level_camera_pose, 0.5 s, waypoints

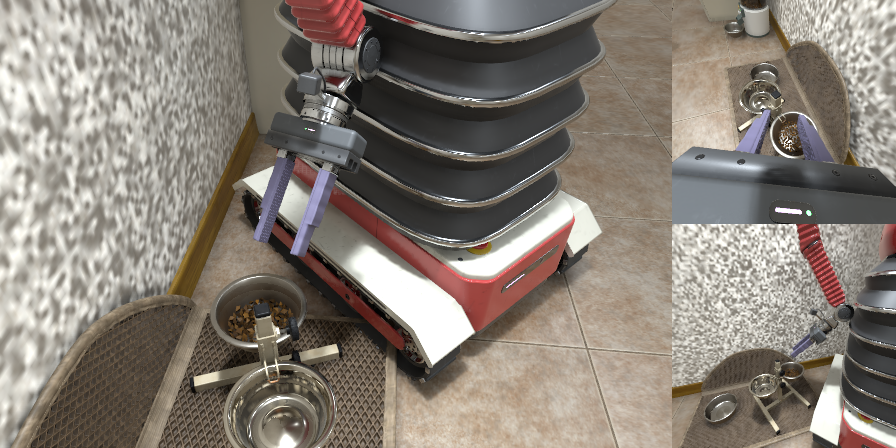R -77 480 523, -33 70 -63, -86 5 51, 51. Camera 819, 0 65 76, 100 1 0
R481620381467570437414505551051

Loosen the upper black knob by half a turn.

R488630372478575437449546573051
